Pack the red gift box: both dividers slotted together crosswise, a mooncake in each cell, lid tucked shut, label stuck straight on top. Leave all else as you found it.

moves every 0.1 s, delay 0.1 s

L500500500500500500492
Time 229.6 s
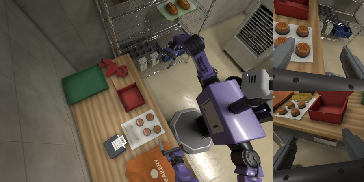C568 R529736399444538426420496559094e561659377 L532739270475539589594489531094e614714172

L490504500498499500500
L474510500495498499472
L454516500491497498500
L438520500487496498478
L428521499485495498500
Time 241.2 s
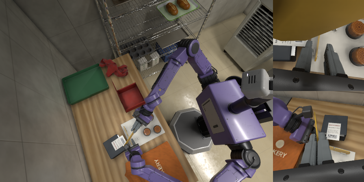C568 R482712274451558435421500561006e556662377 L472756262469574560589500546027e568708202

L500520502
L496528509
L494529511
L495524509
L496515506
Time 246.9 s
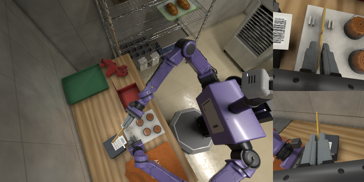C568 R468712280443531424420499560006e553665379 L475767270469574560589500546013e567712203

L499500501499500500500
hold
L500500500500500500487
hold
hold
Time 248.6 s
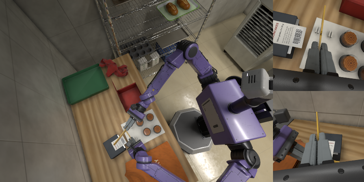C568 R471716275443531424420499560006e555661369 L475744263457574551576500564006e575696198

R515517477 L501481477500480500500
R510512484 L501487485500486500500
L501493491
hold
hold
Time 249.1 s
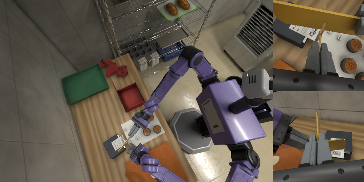C568 R476721268443531424420499560006e557660360 L476738256447574541561500580006e580690196

hold
hold
R501503498502500498500
R500507496504500496500
R500511497504500496500
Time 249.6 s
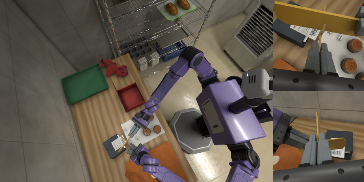C568 R476721267443532424420499560006e557660360 L476738256447574541561500580006e580690196

R500514499503500498500
R501519501
R501523501
R501525501
R501525501
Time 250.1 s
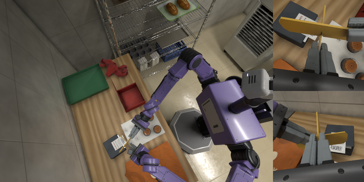C568 R476728267444536425420499560006e555661357 L476738256447574541561500580006e580690196

R501520501
R500513501
R500506501
hold
hold
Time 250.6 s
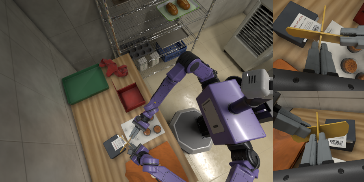C568 R476735267444536425420499560006e554663355 L476738256447574541561500580006e580690196

hold
R500500500500500500510 L516503496500503499500
R502499501 L533506491500506499500
R509492510 L552510485500510499500
R517484519 L563512481500513498500
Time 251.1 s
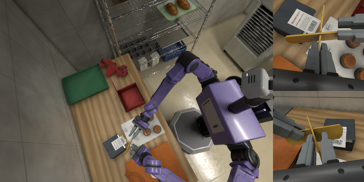C568 R480734267446536424418499558020e554662355 L484740253448574543563500578007e585691191

R518475533500501500500 L574515479499517497500
R519474536500501499500 L582514480499522497500
R529478521500495496500 L583511483500524498500
R543483500501489492500 L579510484501523499500
R551482479503486491500 L578507487501522499500
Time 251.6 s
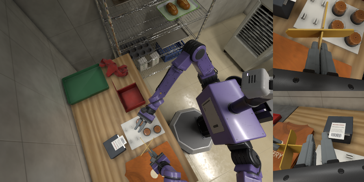C568 R491726276453539421415504552016e561658373 L516745246461575554580499559006e607699176

R553478466506486491500 L578504491500521500500
R554472458509486493500 L578501493500520500500
R553466456511487495500 L575500494500518501500
R551461458512488496500e488508499 L564500494501515501500
R550458461512489497500 L550501496501511500500
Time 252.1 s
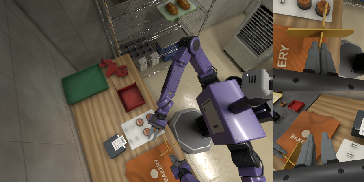C568 R511715262470552420408505539016e556663381 L542745244473575561592501540006e631713171

R549458463513489497500 L532501497501507500500
R548460465514489498500
R542466471513489499500
R534473477511491499500
R521484487
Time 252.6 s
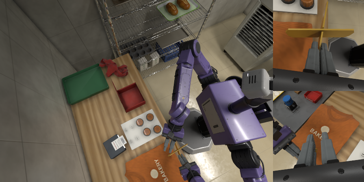C568 R530699248482567428403501525016e557660371 L550745243477574563594500534006e637718172

R511491494
R504497498501499500500
hold
hold
hold
R499499500 L500499500
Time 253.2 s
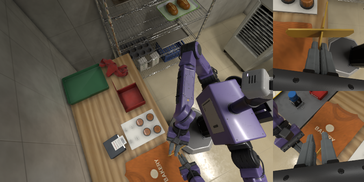C568 R532698247483569429403501523016e557660369 L550745243477574563594500534006e637718172

R499495501e501495500 L500495501e499494500
R499488501e501488500 L500488501e499488500
R500481500e501480500 L500481501e499480500
R501474500e500475500 L500474500e499475500
R501469500e500472500 L500469500e499471500
R500466500e500471500 L500466500e499470500
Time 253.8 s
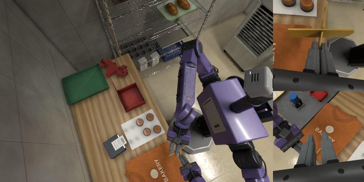C568 R532692247483569429403501523016e557653369 L550739243477574563594500534006e637711171

R500466500e501471500 L500467500e499470500
R500469500e501472500 L500469500e499471500
R500472500e500472500 L500472500e499472500
R500473500e500472500 L500472500e500472500
R500473501e500472500 L500472500e500472500
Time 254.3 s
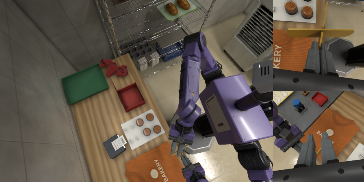C568 R532679247483569429403501523016e557641368 L550726243477574563594500534006e637699171

R500472501e500472500 L500471500e499472500
R500473501e500472500 L500473500e500472500
R500471500e500472500 L500472500e499471500
R500472500e500472500 L501472500e500471500
R500472500e500472500 L500472500e500472500
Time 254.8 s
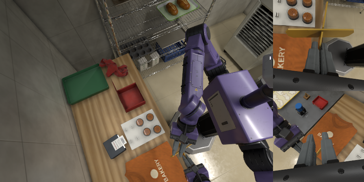C568 R532667247483569429403501523016e557630369 L550715243477574563594500534006e637688171

R500473500e500472500 L501473500e500472500
R500473500e500472500 L500473501e499472500
R500472500e500472500 L500472501e499472500
R500473500e500472500 L500473500e499472500
R500476500e500472500 L500477500e500473500
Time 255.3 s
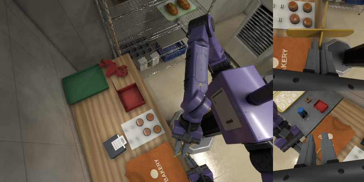C568 R532656247483569429403501523016e557618368 L550703243477574563594500534006e637676171

R501482500e499476500 L500482500e501477500
Re499485501
hold
hold
hold
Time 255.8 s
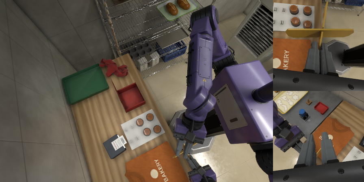C568 R532651247483569429403501523016e557612369 L550698243477574563594500534006e637670172

hold
B500500499
R500499501 B500500495
B500500488
B500500480
B500500472
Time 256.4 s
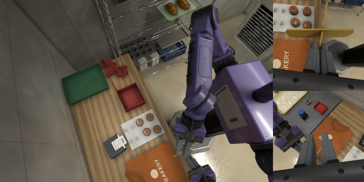C568 R530651250481569430404500526016e559612371 L548698246479574564595500531006e633671171

B500500465
B500500459
R500499501 L500499501 B500500453
B500500447
B500500441
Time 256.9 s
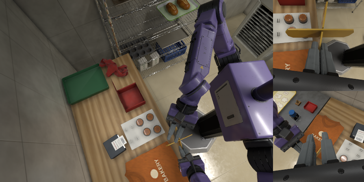C568 R523651265472569433408501539016e570612381 L541698258488574566598500518006e611670173

B500500436
R500500502 B500500431
L500500501 B500500427
B500500424
B500500421
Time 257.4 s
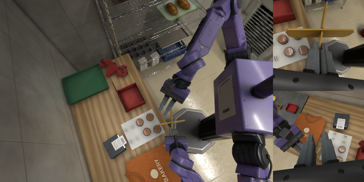C568 R516651293456569442421501561016e591612395 L531698282505574567600500493006e577670182

B500500418
B500500415
R500499501 L501499501 B500500414
B500500414
B500500414
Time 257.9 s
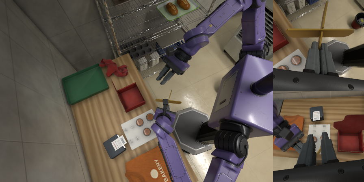C568 R517650332439569460446501584016e620612403 L528698316527574562592500460006e541670204

B500500414
L500500500 B500500416
B500500418
B500500420
B500500423
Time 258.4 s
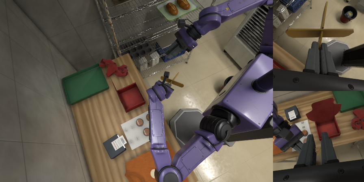C568 R529650363430569478471501596016e649612401 L535698344543574552577500436006e514670237

B500500427
R500500499 B500500432
B500500437
B500500442
B500500447
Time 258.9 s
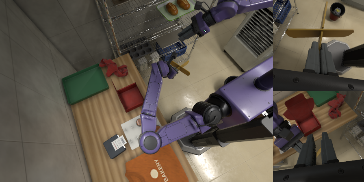C568 R548650388427569498498501600016e671612394 L548698369555574538556500417006e500670267

B500500453
L500499499 B500500460
R500500499 B500500467
B500500474
R499500499 L499500499 B500500480
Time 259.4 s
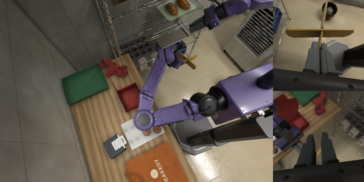C568 R559650399428569508512501599016e683612387 L557698380560574530545500411006e496670286

B500500488
R499500499 L499500499 B501500495
B506500499
B515500500
R499500502 B527500501
